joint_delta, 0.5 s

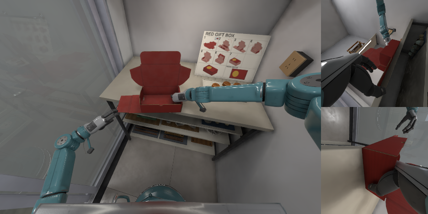R joints 96 31 -118 87 28 -17 -6, 647 -114 829, 79 -12 -60, -1 98 -22, 4, tips 16 38 123, 22 58 124, 5 56 124. L joints 4 15 17 91 110 -61 -117, 501 257 811, 77 -41 -49, -16 63 -76, 60, tips 15 -9 124, 22 -84 125, 4 -85 125. Torso joints 255. Base. Head 0 50. Camera 164 0 1304, 64 0 -77, 0 -100 0

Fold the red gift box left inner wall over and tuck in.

R483499509495484493502496t502528487i498483493m500494496 L671459510049662338216501t500500500i500499500m500499500 B500500500
